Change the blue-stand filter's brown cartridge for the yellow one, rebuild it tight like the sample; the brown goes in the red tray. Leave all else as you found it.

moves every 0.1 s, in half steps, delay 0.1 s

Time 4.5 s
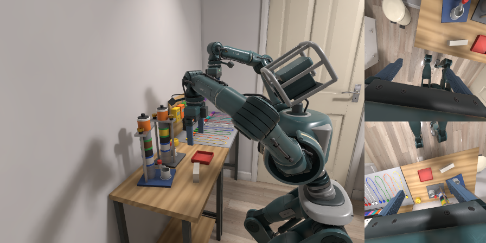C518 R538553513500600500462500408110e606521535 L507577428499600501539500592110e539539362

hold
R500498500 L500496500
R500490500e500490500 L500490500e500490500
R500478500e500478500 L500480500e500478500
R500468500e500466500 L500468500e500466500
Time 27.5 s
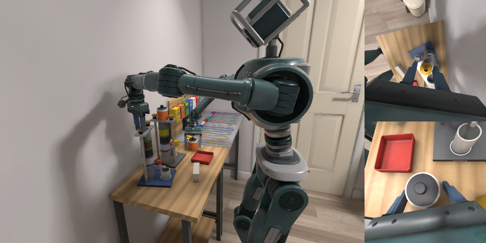C518 R508648557492582443401500513085e563549578 L446581467500600500440500580039e490522406

R500488500 L500500500502616500500
R500474498 L500500500500616500500e500504500
R500450498 L500500500500614500500
R502428500500502500465 L500500500500616500500
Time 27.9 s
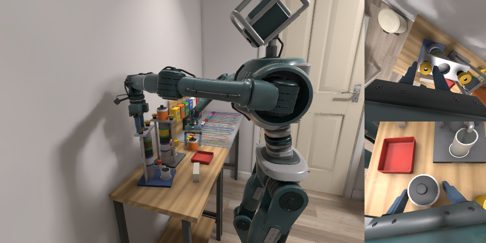C518 R509645557492582443401500513085e565547579 L446581468500600500519500598039e489523406

R498414498506510499500 L500500500500614500500e500506500
R493414493510518498500 L500500500500614500500
R487416486513526496500 L500500500500616500500e500498502
R482424479515530495500 L500500500502614500500
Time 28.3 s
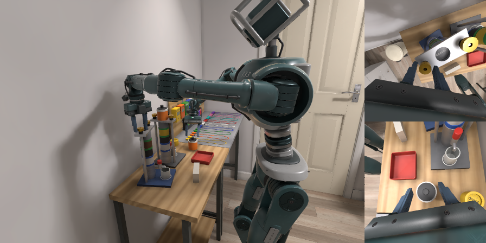C518 R508627557488585449403499522060e575538582 L446581468500600500586500552039e489525406

R477428472517532493500 L498498500502616500500
R475430466517532493500 L500500498500616500500
R473434464517532491500 L500500500500614500500e502502498
R473436462517532491500 L500500500500614500500
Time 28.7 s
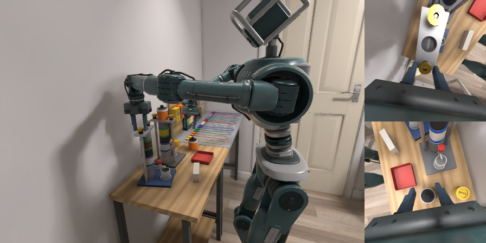C518 R503611550482591463410499544050e582534583 L446581468500600500596500470039e489526406

R470436459516532489500 L500500502502614500500
R472438458514534489500e456468494 L500500500502600500479
R472438456514534487500 L500502498500522500500
R474438456512532488500 L500500500498436500500e502492502
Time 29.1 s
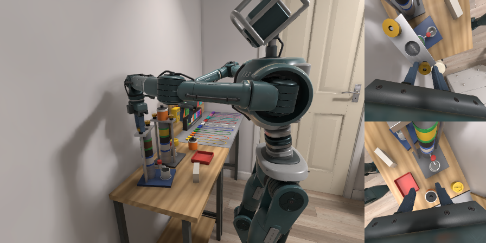C518 R497598542482596479423499564050e576529582 L446581468500600500552500415031e489527406

R474438456512532486500 L502500498498394500500
R473438454512532486500 L502500498498386500500
R473438454512532486500 L502500498500384498500e499494504
R473438454509532484500e430446460 L502500498500384500500
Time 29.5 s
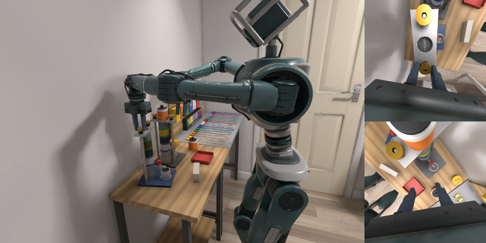C518 R491585532489599491439500580050e562520578 L446581468500600500596500472029e489526406

R476442458509530484500 L502500498498384498500
R481450463508526486500 L502500498498384498500
R487464472504518491500 L502500498498384498500
R491476483501510496500 L502500498500384500500e500490500
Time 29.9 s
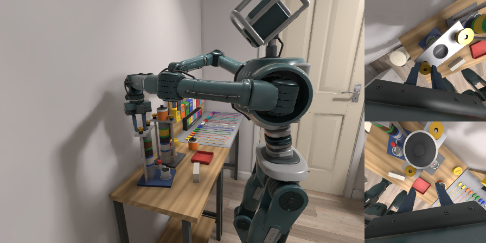C518 R487573524498600499457500590050e549510570 L446581468500600500585500553029e489525406

R497490492502506498500 L502502498498384500500
L502502498498384500500
L502502498498384498500
R500500500 L502502498498384498500e502494502
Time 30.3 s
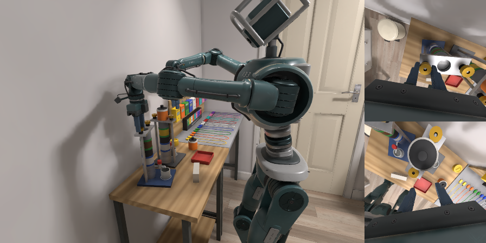C518 R486571522500600500461500592050e546508567 L446581468499600500518500598029e490524406

L502502498498384498500
L502502498498384500500e502488502
L502502498498384498500
L502502498498386498500
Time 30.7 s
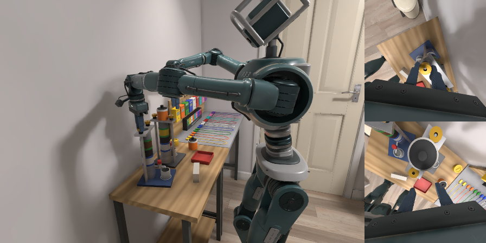C518 R486571522500600500460500592050e546508567 L446581468499600500439499579029e490522406

L502502498498386498500e503490504
L502502498498386498500
L502502498498384498500
L502502498498392498500
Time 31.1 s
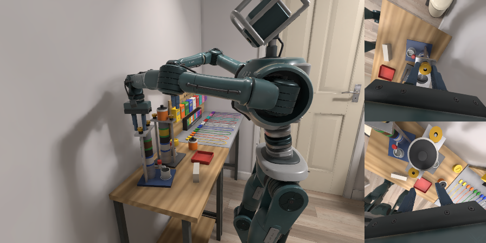C518 R486571523500600500460500592050e546508567 L446580468499600500400499508029e490520407

L502502498498432498500
L502502498498472498500
hold
hold
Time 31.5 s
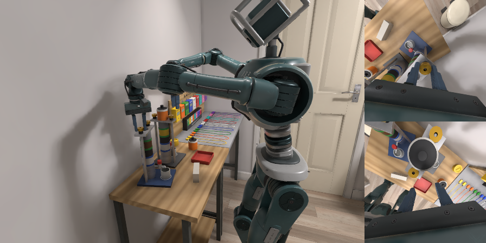C518 R486571523500600500460500592050e546508567 L446580468500600500406500467029e490520407

L502502498500548500510e500496500
L502502498500594500500
L502502500500614498500
L500500500500616498500
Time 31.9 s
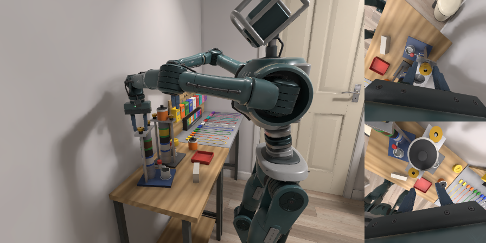C518 R486571522500600500460500592050e546508567 L446581467499600500400499509039e490520407

L500500500502616500500e498506498
L498498500502616500500
L500498500502614500500
L500500502500614500500e498506502
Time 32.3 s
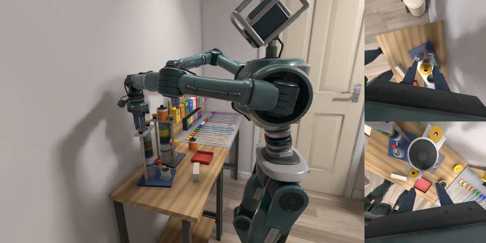C518 R486571522500600500460500592050e546508567 L446581468500600500440500580039e490522406

L500502500500614500500
L500500500500614500500
L500500500502614500500e499504496
L500500500502614500500
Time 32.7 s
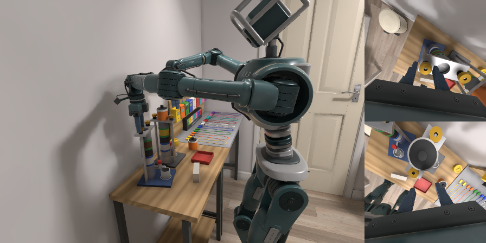C518 R486571522500600500460500592050e546508567 L446581468500600500519500598039e489524406

L500500500500616500500
L500500500500616500500e500506500
L500500500500614500500
L500498500502614500500e500502498
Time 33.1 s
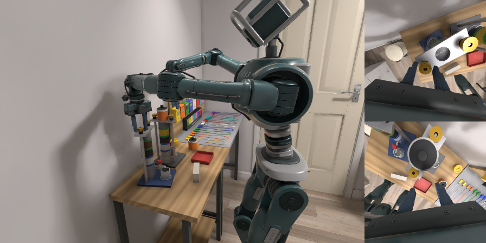C518 R486571522500600500460500592050e546508567 L446581468500600500586500551039e489525406

L500500500502614500500
L498500500500616500500
L500500500500616500500e500500502
L500500500500614500500
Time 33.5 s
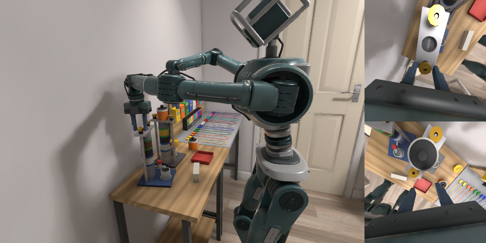C518 R486571522500600500460500592050e546508567 L446581468500600500595500470039e489526406

L500500500500614500500
L500502500502598500479
L500500500500522500500e502496498
L500500500500438500500
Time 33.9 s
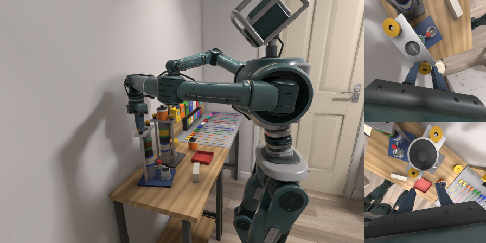C518 R486571523500600500460500592050e546508567 L446581468500600500552500415030e489527406

L502500500498394500500
L502500498498384500500e500492502
L502500498498384500500
L502500498500386500500
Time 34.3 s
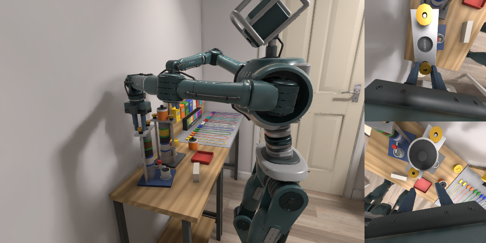C518 R486571523500600500460500592050e546508567 L446581468500600500596500472028e489526406

L502500498500386500500
L502500498498386500500e501492504
L502500498498386498500
L502500498498384498500
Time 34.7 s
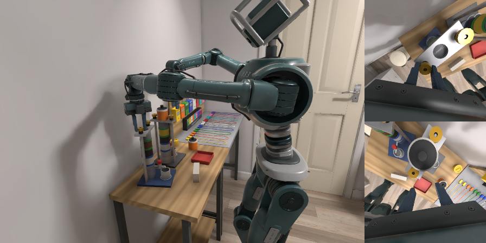C518 R486571523500600500460500592050e546508567 L446581468500600500585500553028e489525406

L502500498500384500500e498492502
L502500498500386500500
L502500498498384500500
L502500498498384498500e503492504
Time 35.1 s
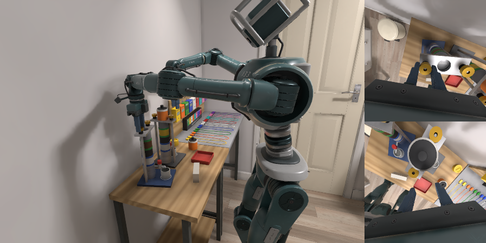C518 R486571523500600500460500592050e546508567 L446581468499600500518500598028e489523406

L502500498500384498500
L502500498498386500500
L502500498498384500500
L502500498498384500500e502490502
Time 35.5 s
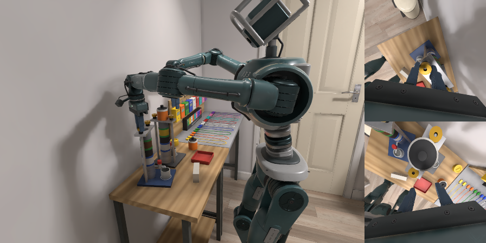C518 R486571523500600500460500592050e546508567 L446580468500600500439500579028e490522406

L502500498498386498500
L502500498498386498500
L502500498498386498500e503488506
L502500498498392498500
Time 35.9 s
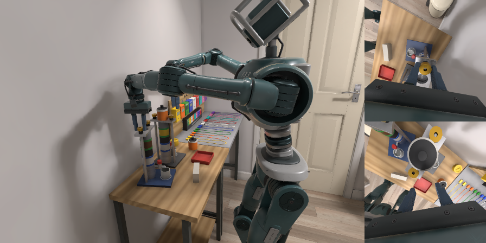C518 R486571523500600500460500592050e546508567 L446580468500600500400500507028e490521407

L502500498498432500500
L502500498500474500500
L502500498500496498500
hold
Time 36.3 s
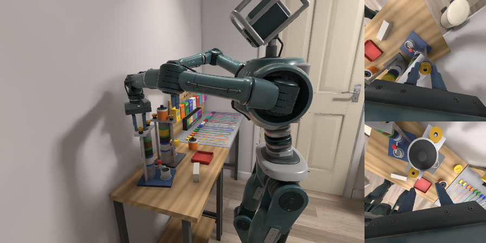C518 R486571523500600500460500592050e546508567 L446580468500600500406500467028e490519407

hold
L502500498500546500511
L502500498500594500500
L500500500500614498500e502506500
